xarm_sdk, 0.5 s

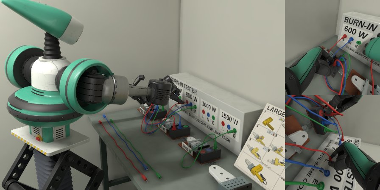R 733 -100 921, 63 -42 -66, 44 89 -14, 1, tips 13 35 125, 16 59 126, 7 44 68, -10 41 60, -22 41 54. L 654 46 891, 35 -54 -77, -82 -57 3, 2, tips 13 -34 124, 16 -57 126, 7 -44 68, -10 -41 61, -21 -40 55. Base. Camera -617 -1055 1559, 69 64 -34, 67 -74 -2
right.set_servo_cartesian([733.5, -99.7, 921.1, -167.7, 47.5, 162.9])
right.set_gripper_position(10)
right.move_thumb(13.4, 35.5, 124.7)
right.move_index(15.6, 59.2, 126.0)
right.move_middle(6.7, 43.9, 67.9)
right.move_ring(-9.8, 41.2, 59.9)
right.move_little(-21.6, 40.6, 54.4)
left.set_servo_cartesian([654.4, 45.6, 890.9, 177.7, -39.6, -53.6])
left.set_gripper_position(13)
left.move_thumb(13.3, -34.2, 124.3)
left.move_index(15.9, -57.4, 126.3)
left.move_middle(6.8, -44.1, 68.2)
left.move_ring(-9.9, -41.3, 60.6)
left.move_little(-21.3, -39.9, 54.7)
base.move(0.0, 0.0, 0.0)

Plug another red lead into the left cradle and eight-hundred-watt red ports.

right.set_servo_cartesian([744.1, -104.1, 919.8, -167.6, 47.5, 162.9])
right.set_gripper_position(0)
right.move_thumb(14.1, 41.5, 123.0)
right.move_index(16.6, 53.6, 124.3)
right.move_middle(6.6, 44.0, 67.5)
right.move_ring(-9.9, 41.3, 60.0)
right.move_little(-21.2, 40.6, 54.5)
left.set_servo_cartesian([652.7, 44.8, 881.2, 177.7, -39.6, -53.7])
left.set_gripper_position(0)
left.move_thumb(14.2, -40.7, 122.7)
left.move_index(16.8, -51.0, 124.4)
left.move_middle(6.8, -44.1, 67.9)
left.move_ring(-10.1, -41.5, 60.2)
left.move_little(-21.4, -40.7, 54.1)
base.move(0.1, 0.0, 0.0)
